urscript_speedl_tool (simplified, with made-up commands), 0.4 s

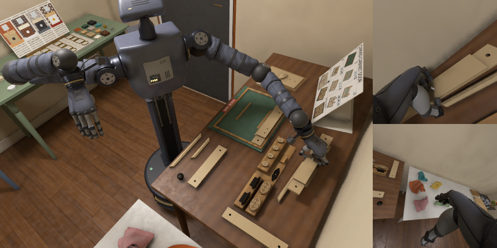R -378 600 609, 0 100 0, 37 0 -93, 96, tips 15 -12 123, 21 106 124, 4 106 125, -13 107 122, -28 104 102. L 445 992 653, 1 100 0, -76 0 65, 28, tips 17 -18 108, 17 -77 108, 6 -44 63, -10 -41 56, -22 -41 51. Base. Camera 1052, -8 72 68, 99 11 0

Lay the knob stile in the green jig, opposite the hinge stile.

right: speedl(in_tool([0.000, 0.000, 0.000, 0.00, 0.00, 0.00]), a=5)
right: rq_move(0)
right: set_thumb([0.000, 0.000, 0.000])
right: set_index([0.000, 0.000, 0.000])
right: set_middle([0.000, 0.000, 0.000])
right: set_ring([0.000, 0.000, 0.000])
right: set_little([0.000, 0.000, 0.000])
left: speedl(in_tool([0.073, 0.195, -0.019, 0.00, 0.00, 0.31]), a=5)
left: rq_move(221)
left: set_thumb([0.000, 0.000, 0.000])
left: set_index([0.000, 0.000, 0.000])
left: set_middle([0.000, 0.000, 0.000])
left: set_ring([0.001, -0.004, -0.002])
left: set_little([0.000, 0.000, 0.000])
set_base([0.000, 0.000, 0.000])
